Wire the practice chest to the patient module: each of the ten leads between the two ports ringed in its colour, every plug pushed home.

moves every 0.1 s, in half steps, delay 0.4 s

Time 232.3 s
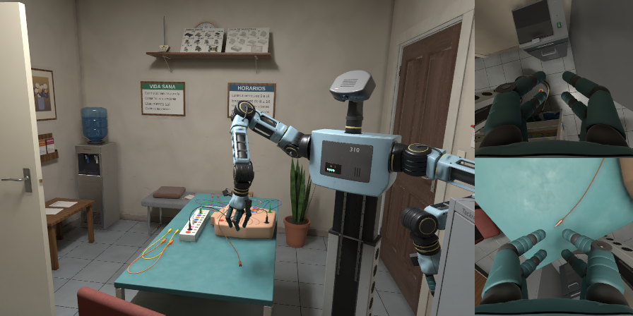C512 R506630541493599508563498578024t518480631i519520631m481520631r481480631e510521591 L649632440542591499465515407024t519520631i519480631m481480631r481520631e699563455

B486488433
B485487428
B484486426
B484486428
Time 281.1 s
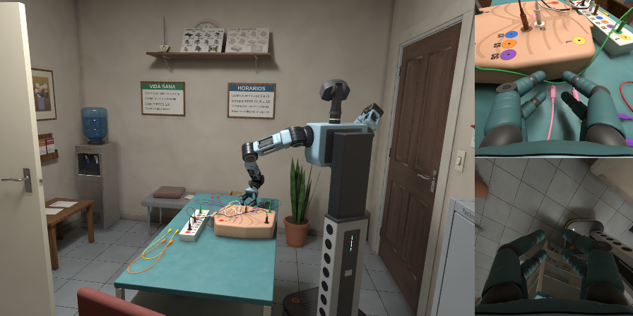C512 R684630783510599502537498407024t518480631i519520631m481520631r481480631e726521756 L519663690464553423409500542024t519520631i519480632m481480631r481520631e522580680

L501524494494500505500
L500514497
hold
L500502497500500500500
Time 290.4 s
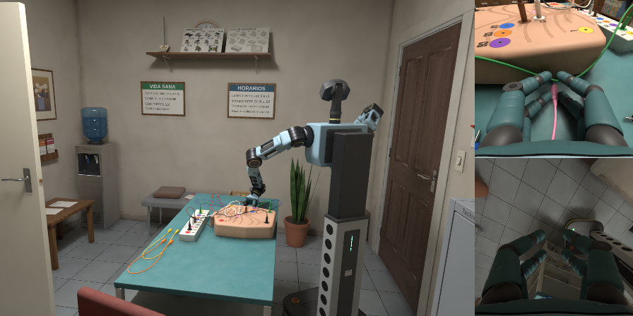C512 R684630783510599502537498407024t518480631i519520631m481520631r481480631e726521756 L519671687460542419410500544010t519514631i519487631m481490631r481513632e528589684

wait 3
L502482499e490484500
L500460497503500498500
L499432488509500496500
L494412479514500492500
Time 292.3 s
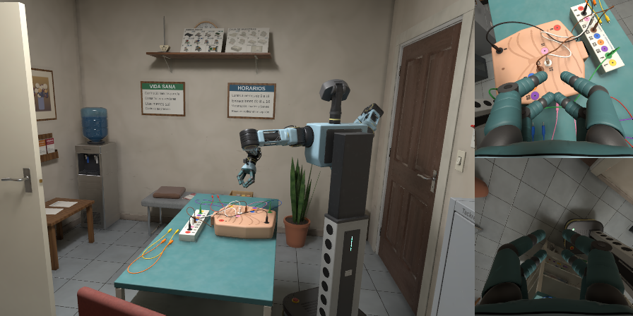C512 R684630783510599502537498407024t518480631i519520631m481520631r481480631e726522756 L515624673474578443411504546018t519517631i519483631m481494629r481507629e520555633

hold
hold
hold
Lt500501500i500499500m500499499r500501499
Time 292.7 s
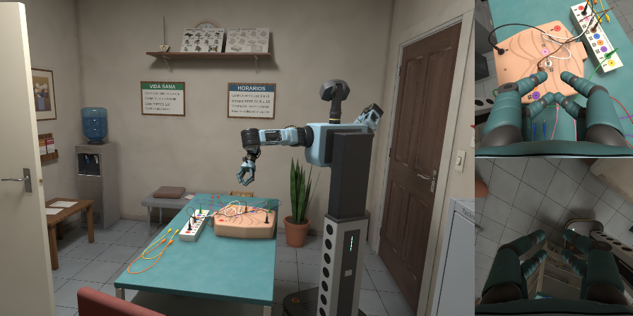C512 R684630784510599502537498407024t518480631i519520631m481520631r481480631e726522756 L515623673475579443411505546018t519517631i519483631m481494629r481507629e521554632

Lt500503500i500497500m500486502r500513502
Lm500486502
hold
hold
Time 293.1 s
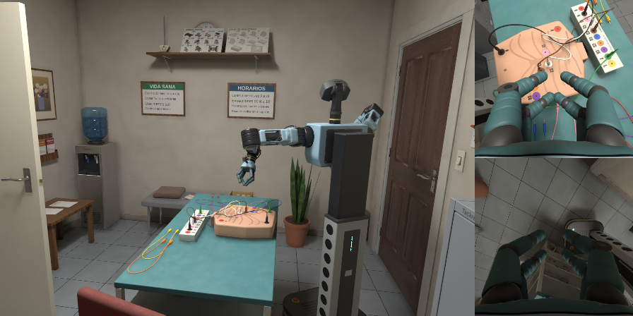C512 R684630783510599502537498407024t518480631i519520631m481520631r481480631e726522756 L515623672475578443411505546018t519517631i519483631m481494629r481507629e521554632

L507498510498500501500
L514500529495500504500
L523516550490502507500
L529538566486504511500
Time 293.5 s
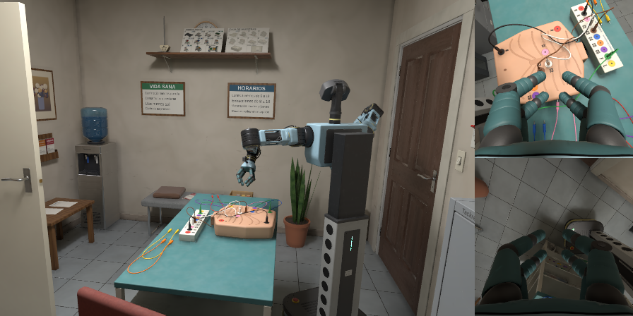C512 R684630783510599502537498407024t518480631i519520631m481520631r481480631e726522756 L515623672475578443411505546023t519520631i519481631m481484631r481516630e521554632

L529574566481504514500
L527606557476506518500
L523624540474506519500
L518626527477506520500
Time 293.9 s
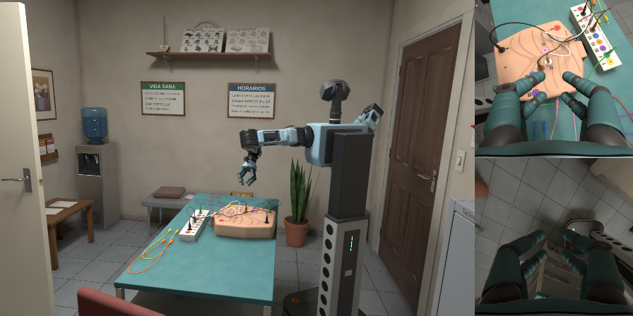C512 R684630783510599502537498407024t518480631i519520631m481520631r481480631e726522756 L516624677474576441411504546024t519520631i519480631m481481631r481519631e518556638

L511614514482506516500
L505598506487504512500e531558572
L500576497
L497554492498502504500
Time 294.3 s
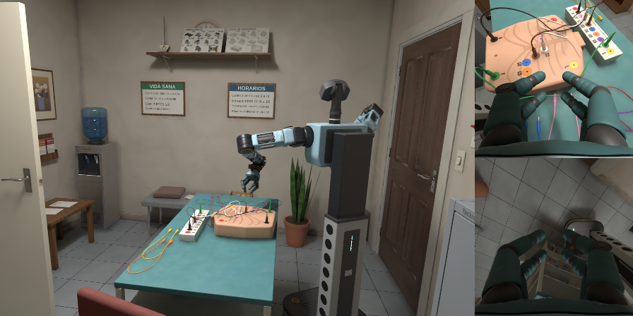C512 R684630783510599502537498407024t518480631i519520631m481520631r481480631e726521756 L521640687465564431412503548024t519520631i519480631m481480631r481519631e515567663

L497532492
hold
L500504497
hold
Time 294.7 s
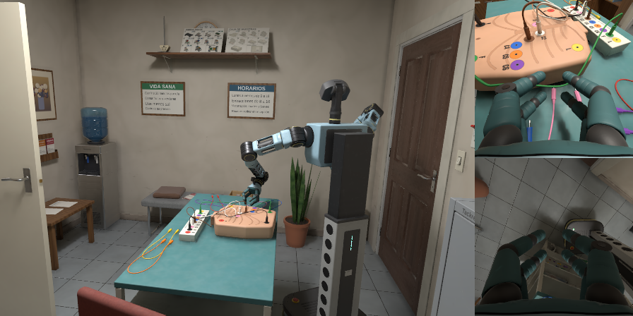C512 R684630783510599502537498407024t518480631i519520631m481520631r481480631e726522755 L522658689458553426413501549024t519520631i519480631m481480631r481519631e521579677

hold
L498514494497500502500
L494530489491500504500
L495540486488498507500
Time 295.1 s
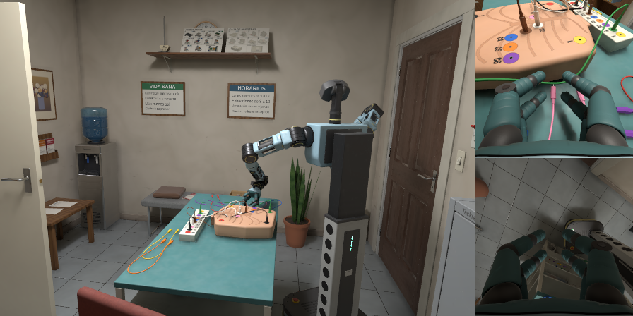C512 R684630783510599502537498407024t518480631i519520631m481520631r481480631e726522755 L521663688457552426413500550024t519520631i519480631m481480631r481519631e522581678

L496540491488498507500
L497532492490500507500
L499524496494500505500
L499514496
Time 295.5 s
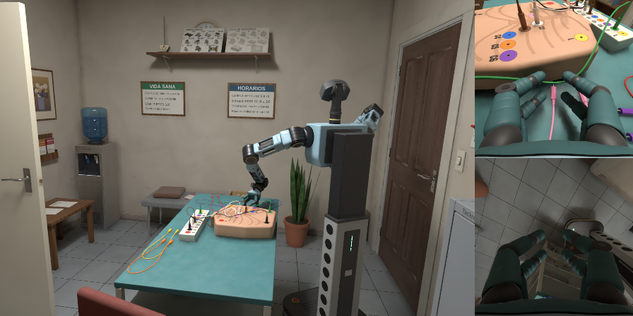C512 R684630783510599502537498407024t518480631i519520631m481520631r481480631e726522755 L521665688457550425413500550024t519520631i519480631m481480631r481519631e523583680

hold
L500502497
L500502497
hold
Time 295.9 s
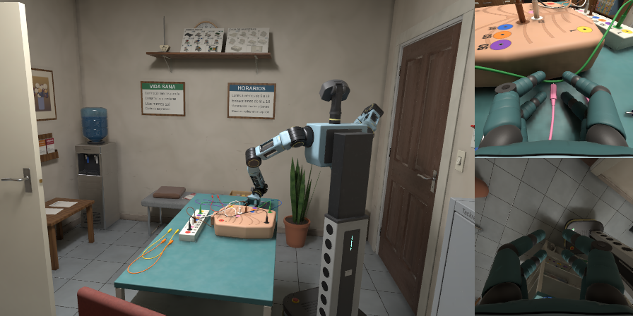C512 R684630783510599502537498407024t518480631i519520631m481520631r481480631e726522755 L520671686456543421413500549024t519520631i519480631m481480631r481519631e527588684

Lt500496500i500504500m500504500r500496500
L500500497
Lt500496500i500504500
Lt500496500i500504500m500505500r500496500
Lt500496500i500504500m500505500r500496500
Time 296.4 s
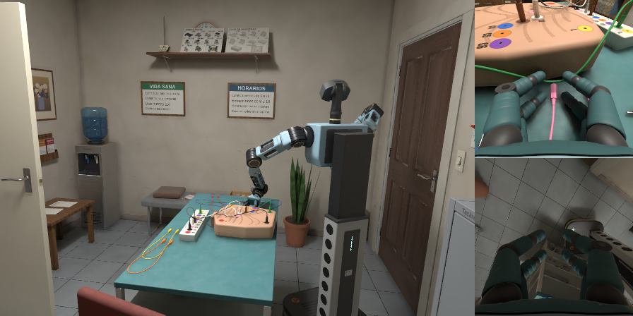C512 R684630783510600502537498407024t518480631i519520631m481520631r481480631e726522755 L520671686456543421413500549024t519520631i519480631m481481631r481520631e528589684

Lt500496500i500504500m500505500r500496500
L499500498t500496500i500504500m500505500r500496500
Lt500496500i500504500m500506499r500496500
Lt500496500i500504500m500506499r500496500
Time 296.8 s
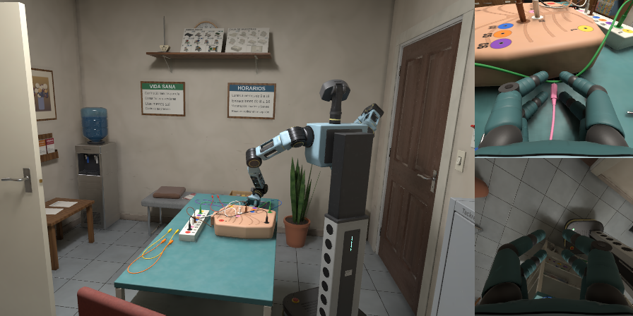C512 R684630783510599502537498407024t518480631i519520631m481520631r481480631e726522755 L520671686456543421413500549014t519515631i519485631m481484631r481516631e528589684

Lt500496500i500504500m500501499r500501500
Lt500504501i500494501m500506499r500494499
Lt500509500i500493500m500516492r500483492
hold
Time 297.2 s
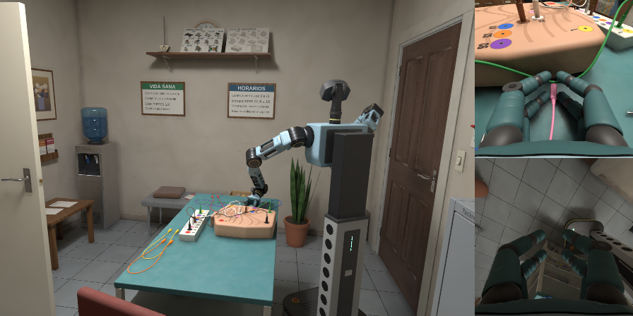C512 R684630783510599502537498407024t518480631i519520631m481520631r481480631e726522755 L520671686456543421413500549005t519510631i519489631m481487632r481513631e528589684

Lm500515493r500485493
hold
Lr500486493
hold
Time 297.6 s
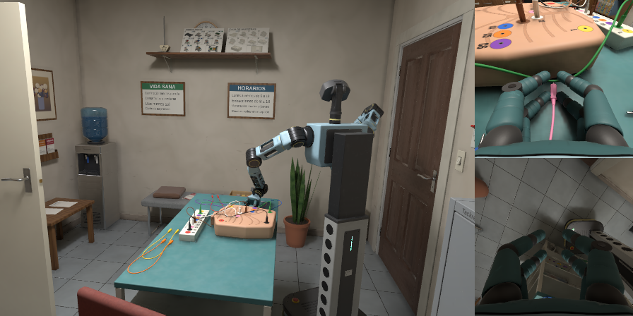C512 R684630783510599502537498407024t518480631i519520631m481520631r481480631e726522755 L520671686456543421413500549009t519512631i519487631m481488631r481511631e528589684

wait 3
L500482497
L499460496502500499500
L497432490505500494500
L495410484510500490500
L491386474515500484500
